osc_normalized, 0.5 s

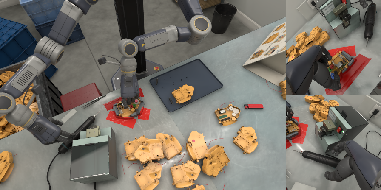R 562 -435 82, -23 20 -95, 85 51 -10, 60, tips 15 10 124, 23 84 125, 6 85 125, -10 40 66, -21 39 60. L 484 -171 54, -5 -11 -99, -98 19 3, 32, tips 16 -13 112, 16 -78 109, 6 -44 74, -10 -40 66, -22 -39 60. Base. Camera 883 -178 738, -50 11 -86, 28 96 -4

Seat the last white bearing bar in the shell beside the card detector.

[0.000, 0.000, 0.000, 0.000, 0.000, 0.000, -0.26, 0.000, 0.000, 0.000, 0.000, 0.000, 0.000, 0.000, 0.000, 0.000, 0.000, 0.000, 0.000, 0.000, 0.000, 0.000, 0.157, -0.140, -0.015, -0.235, 0.057, 0.452, 0.65, 0.011, -0.044, -0.005, 0.009, 0.053, 0.001, 0.000, 0.000, 0.000, 0.000, 0.000, 0.000, 0.000, 0.000, 0.000, 0.000, 0.000, 0.000]
